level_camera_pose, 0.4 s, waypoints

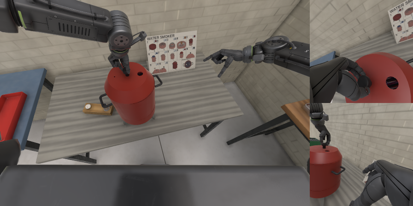R 257 394 422, -55 82 -17, -57 -21 80, 59, tips 13 -9 104, 13 88 104, 5 36 62, -8 34 55, -18 32 50. L -125 386 399, 16 97 -18, 65 -24 -72, 24, tips 12 -23 104, 20 -59 105, 5 -60 105, -8 -34 52, -18 -33 47. Base. Head 0 59. Camera 816, 0 86 51, 100 0 0
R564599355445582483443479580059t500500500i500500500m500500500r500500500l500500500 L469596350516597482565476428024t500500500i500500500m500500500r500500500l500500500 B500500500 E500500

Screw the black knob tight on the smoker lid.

L469597350514597480552476418010t503471488i498516496m500514496r500500497l500499497 E499500
